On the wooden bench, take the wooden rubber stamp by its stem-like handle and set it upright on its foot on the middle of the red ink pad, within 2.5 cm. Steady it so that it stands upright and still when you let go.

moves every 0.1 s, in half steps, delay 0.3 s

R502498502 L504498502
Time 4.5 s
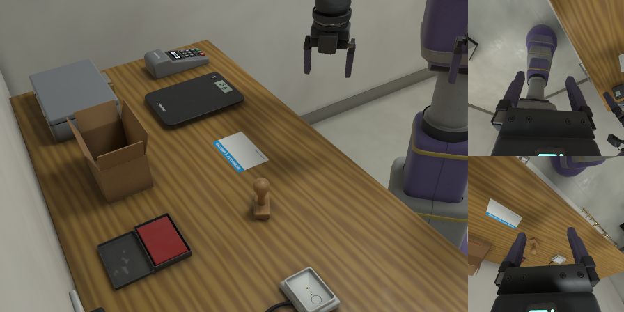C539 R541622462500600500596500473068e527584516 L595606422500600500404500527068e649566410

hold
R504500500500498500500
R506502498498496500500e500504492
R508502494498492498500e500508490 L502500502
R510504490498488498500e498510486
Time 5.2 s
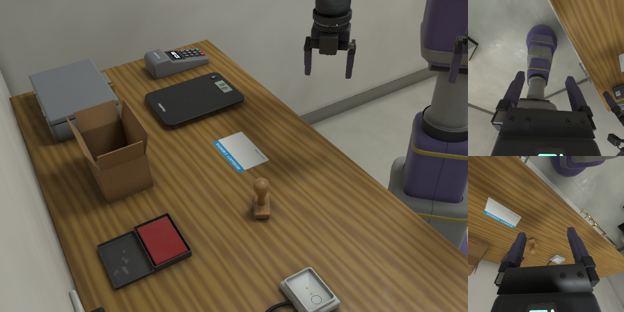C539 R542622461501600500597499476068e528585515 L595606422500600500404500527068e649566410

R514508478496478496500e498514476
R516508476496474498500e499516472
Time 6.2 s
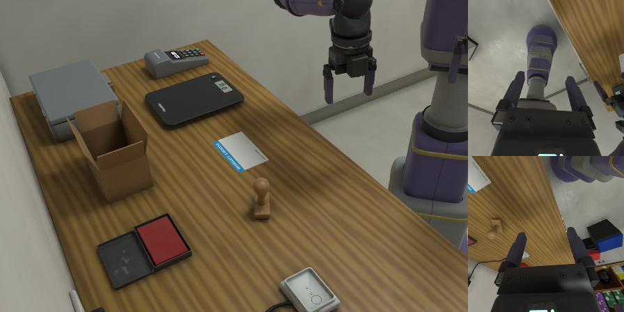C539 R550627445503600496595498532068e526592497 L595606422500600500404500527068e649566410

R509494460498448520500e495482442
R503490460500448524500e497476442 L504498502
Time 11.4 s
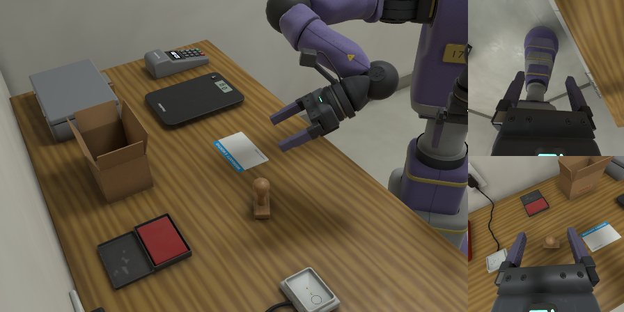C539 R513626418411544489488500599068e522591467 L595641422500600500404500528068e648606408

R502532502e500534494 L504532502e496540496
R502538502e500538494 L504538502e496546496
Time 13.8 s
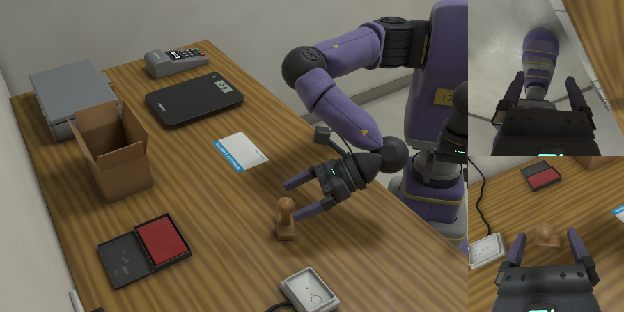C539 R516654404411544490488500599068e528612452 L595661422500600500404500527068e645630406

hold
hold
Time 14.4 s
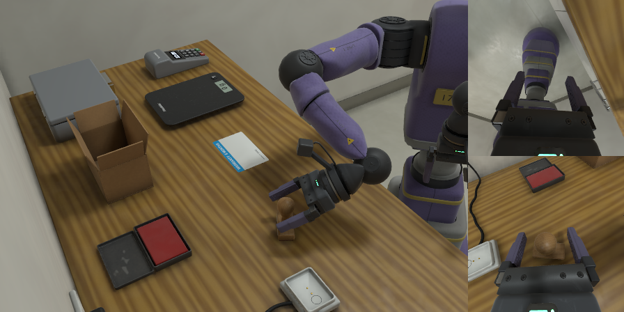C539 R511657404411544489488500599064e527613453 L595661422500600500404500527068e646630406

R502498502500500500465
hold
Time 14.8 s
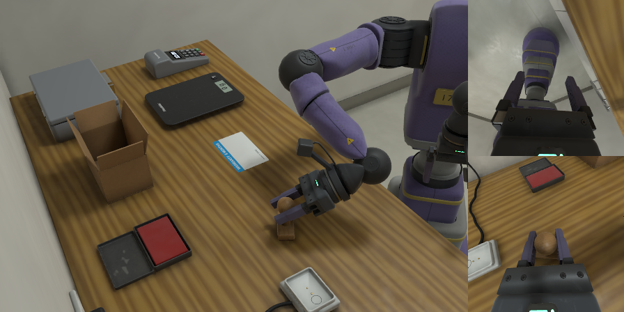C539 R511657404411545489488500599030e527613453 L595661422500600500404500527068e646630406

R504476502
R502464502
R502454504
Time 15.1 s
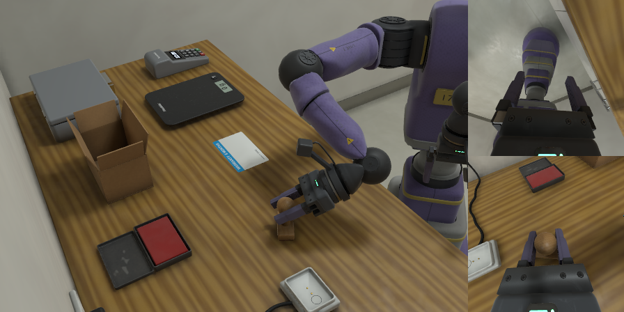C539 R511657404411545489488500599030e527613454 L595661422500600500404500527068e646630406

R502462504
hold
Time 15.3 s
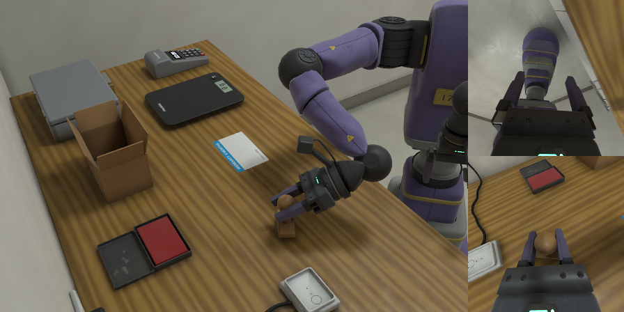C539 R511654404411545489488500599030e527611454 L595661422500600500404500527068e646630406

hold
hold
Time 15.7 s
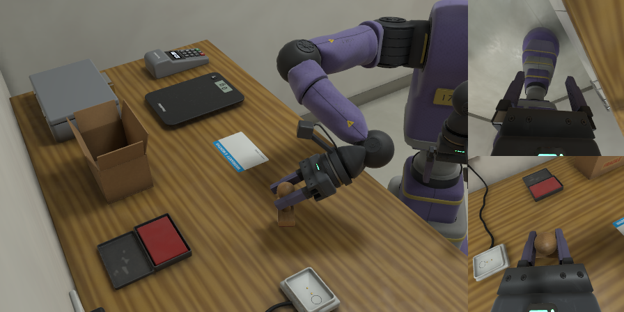C539 R511648404411545489488500599030e527609455 L595661422500600500404500527068e646630406

R450490491500480502500
R426488489500474500500
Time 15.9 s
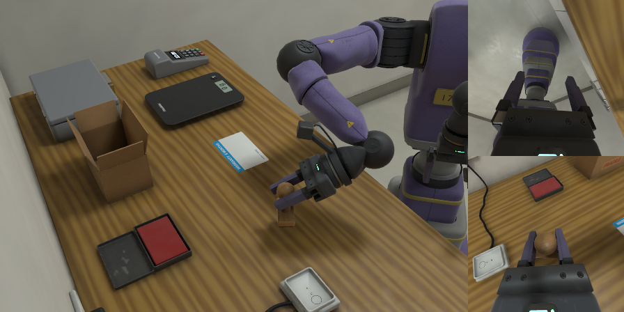C539 R511649404411545489488500599030e527609455 L595661422500600500404500527068e646630406

R408488486498470500500
R402490486498470500500
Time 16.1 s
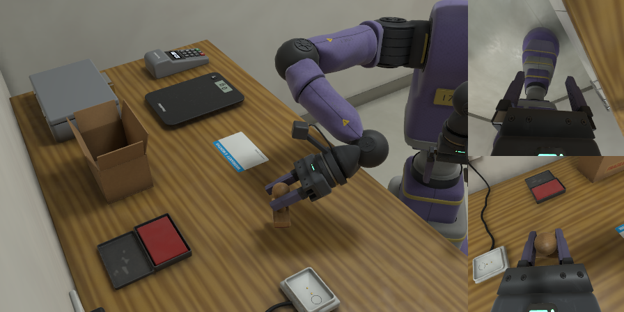C539 R505648403412544483481500598030e524609459 L595661422500600500404500527068e646630406

R402492486500472502500
R404492486498474502500
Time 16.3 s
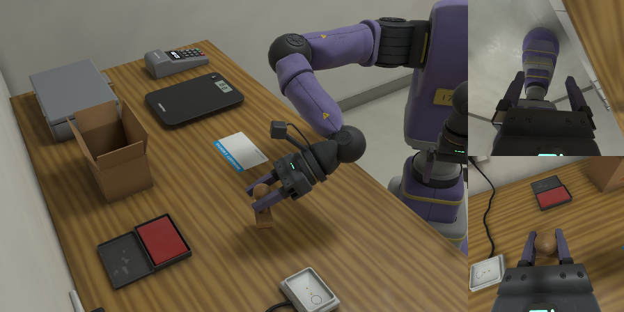C539 R495647401414545474471500596030e521610466 L595661422500600500404500527068e646630406

R406494488498474502500
R416500490500476502500
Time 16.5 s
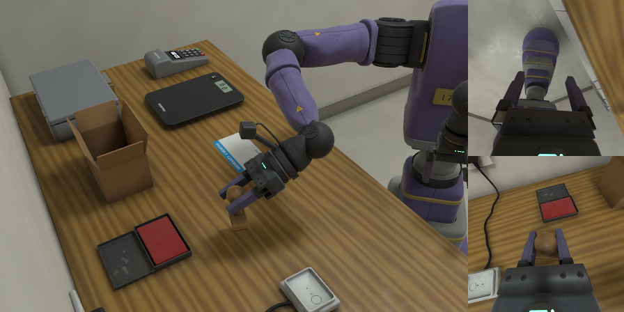C539 R484646399418545465461500592030e520611470 L595661422500600500404500527068e646630406

R426502491500478502500
R438506493498482502500
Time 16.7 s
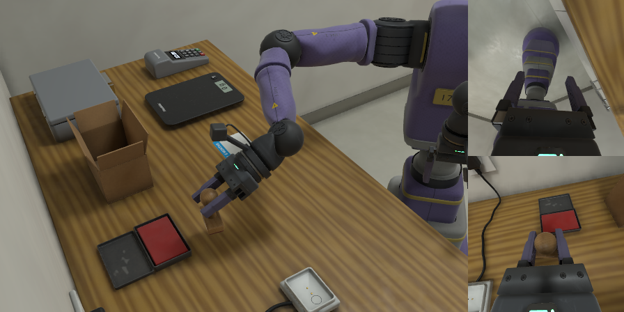C539 R473646397421544457452500588030e519612472 L595661422500600500404500527068e646630406

R448512495498486502500
R466518499500490500500
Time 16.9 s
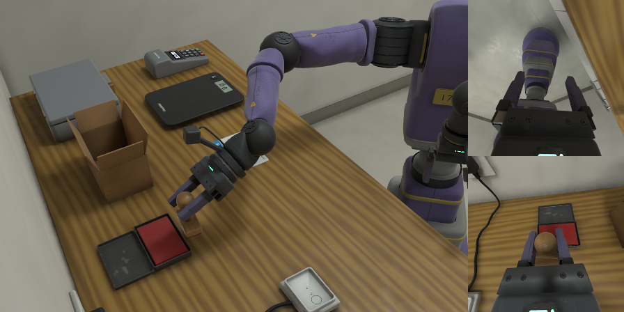C539 R464647396425544451445500584030e519613471 L595661422500600500404500527068e646630406

R484522502
R496522504
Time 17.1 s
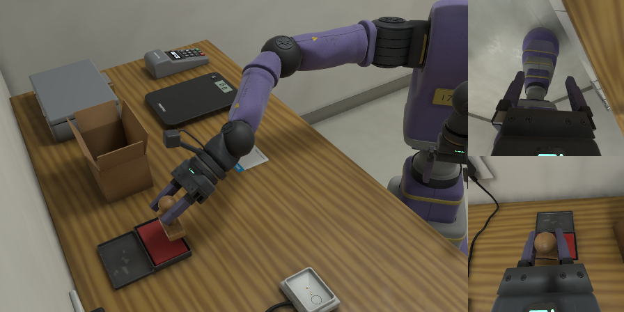C539 R458649395428544447441500581030e520615468 L595661422500600500404500527068e646630406

R502516504
R506508504
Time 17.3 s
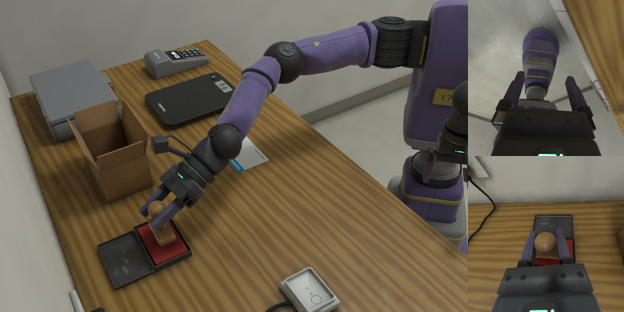C539 R455651394429544445439500579030e521616466 L595661422500600500404500527068e646630406

hold
hold
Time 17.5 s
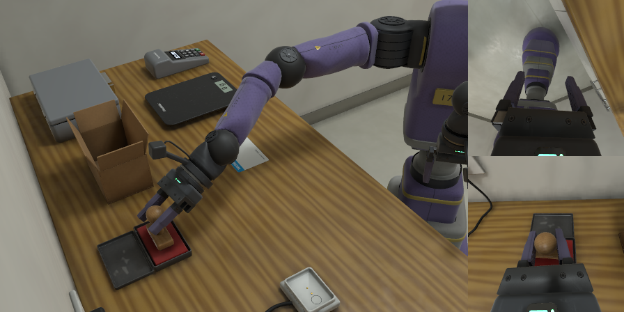C539 R455653394429544445439500579030e521618465 L595661422500600500404500527068e646630406

hold
hold
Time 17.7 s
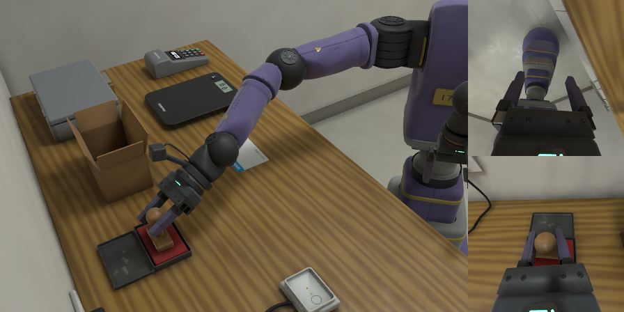C539 R455654394429544445439500579030e521618465 L595661422500600500404500527068e646630406

hold
R506498504498500500523
hold
R506498504500500502500
hold
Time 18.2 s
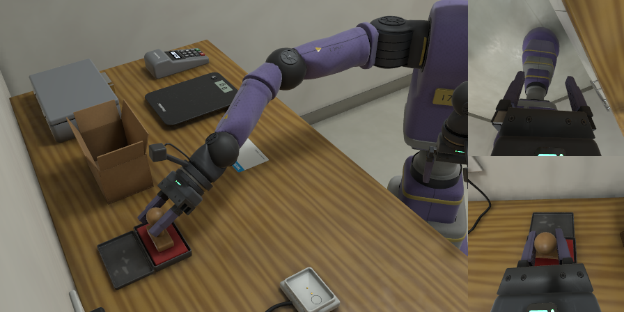C539 R455654394429544445439500579030e521618465 L595661422500600500404500527068e646630406

R506498506500500500500
hold
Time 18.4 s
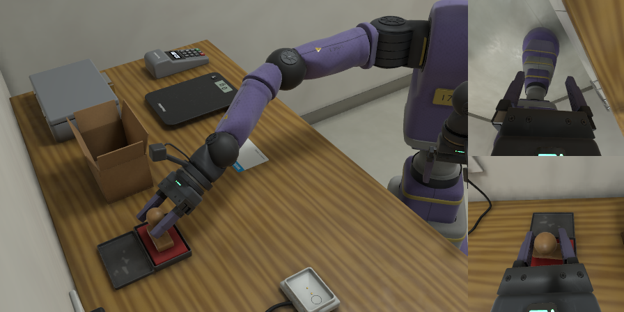C539 R455654394429544445439500579053e521618465 L595661422500600500404500527068e646630406

R514492510500500500515
R528484521
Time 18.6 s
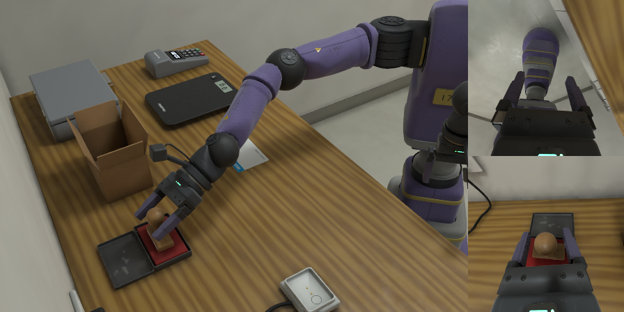C539 R455654394428543445439500579053e521618465 L595661422500600500404500527068e646630406

R541470531
R553458539
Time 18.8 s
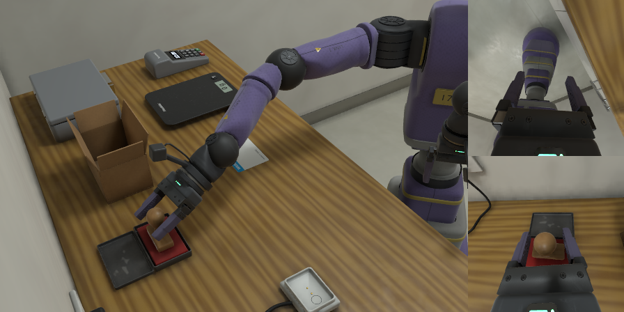C539 R455654394429543445439500579053e521617466 L595661422500600500404500527068e646630406

R559452543
R557448543
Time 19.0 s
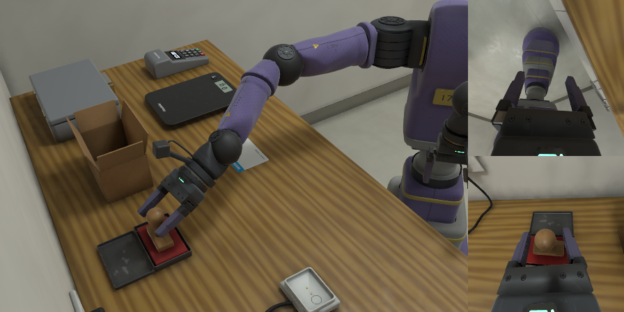C539 R458652397428543445439500579063e519616473 L595661422500600500404500527068e646630406

R551450539
R543458533
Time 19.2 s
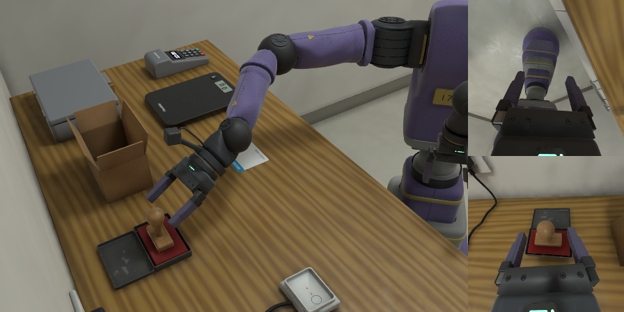C539 R464647401428543445439500579068e517615482 L595661422500600500404500527068e646630406

R532470523
R516484510
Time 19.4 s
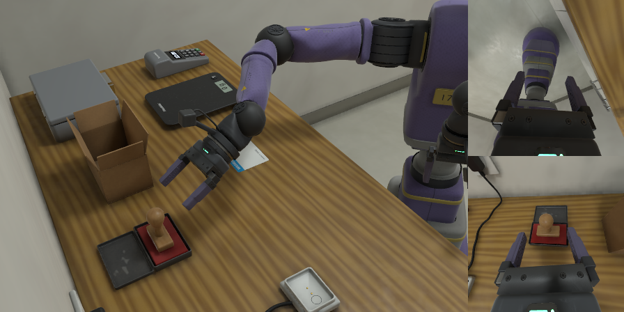C539 R470641406428543445439500579068e517615488 L595661422500600500404500527068e646630406

hold
R502498502
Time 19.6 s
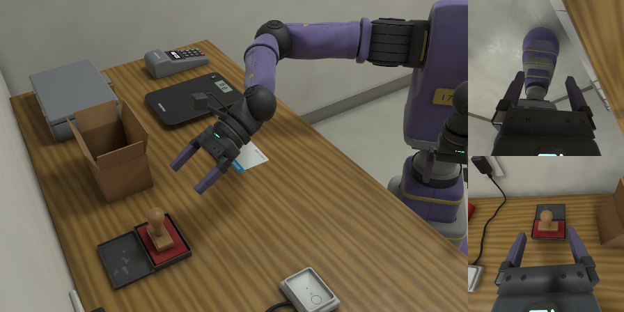C539 R474637409428543445439500579068e517615491 L595661422500600500404500527068e646630406

hold
hold
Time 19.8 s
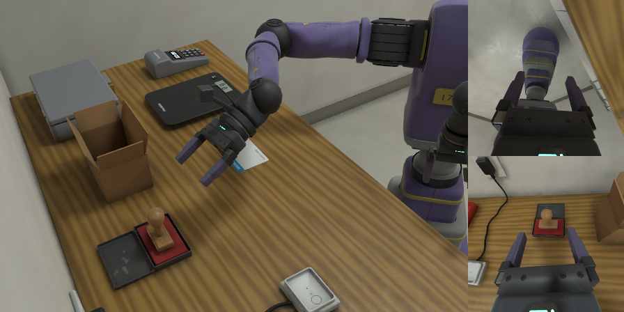C539 R475636409428543445439500579068e517615491 L595661422500600500404500527068e646630406

hold
hold
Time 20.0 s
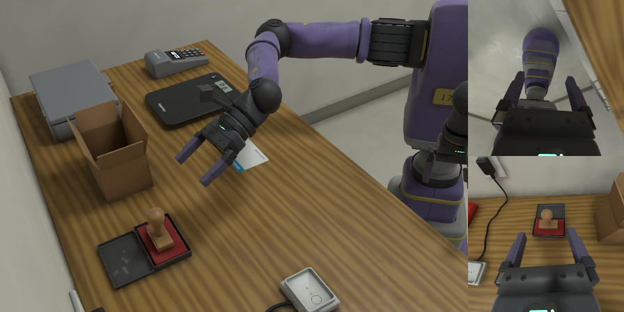C539 R475636409429544445439500579068e517615492 L595661422500600500404500527068e646630406

hold
hold
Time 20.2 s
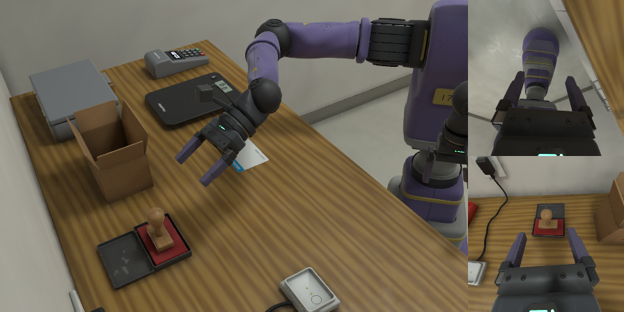C539 R475636410429544445439500579068e517615492 L595661422500600500404500527068e646630406

hold
hold
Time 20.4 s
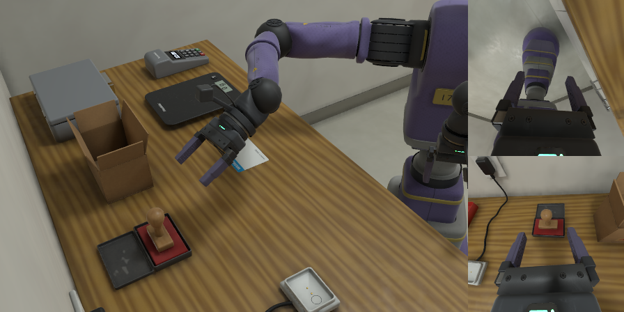C539 R475636410429544445439500579068e517615492 L595661422500600500404500527068e646630406

hold
hold
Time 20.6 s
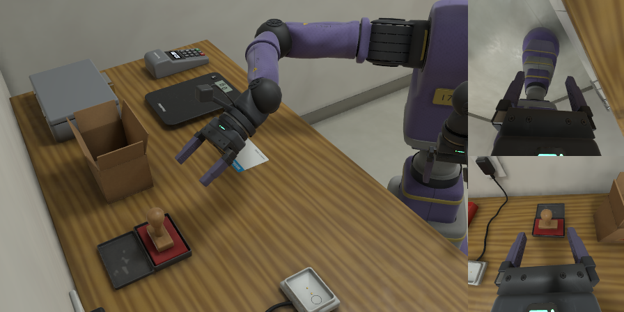C539 R475636410429544445439500579068e517615492 L595661422500600500404500527068e646630406

done
